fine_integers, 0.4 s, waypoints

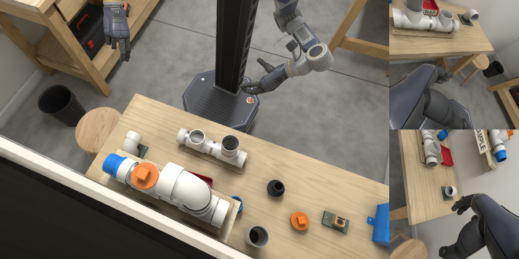R 421 -195 234, 26 -22 -94, 64 77 0, 76, tips 15 1 124, 24 92 126, 6 92 125, -10 41 66, -21 39 60. L 220 226 117, -27 -82 -51, -93 8 36, 96, tips 15 12 123, 21 -106 124, 4 -106 125, -13 -107 122, -28 -104 102. Base. Camera 793 374 884, -32 -26 -91, -51 86 -6
42087,-19487,23412,9615,26466,-1699,7615,1461,107,12428,2378,9210,12565,602,9232,12543,-972,4068,6552,-2106,3868,5988,22048,22567,11686,16019,-14262,4910,9600,1500,1198,12309,2111,-10564,12424,396,-10618,12530,-1257,-10691,12154,-2815,-10437,10222,0,0,0

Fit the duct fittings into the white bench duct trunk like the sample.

42110,-19507,23380,9616,26467,-1698,7609,1464,27,12451,2373,9280,12556,596,9249,12536,-974,4070,6470,-2125,3914,5966,28583,17612,14277,14177,-15292,8140,9600,1500,1195,12310,2112,-10562,12425,396,-10616,12531,-1258,-10692,12153,-2816,-10436,10223,1,1,0
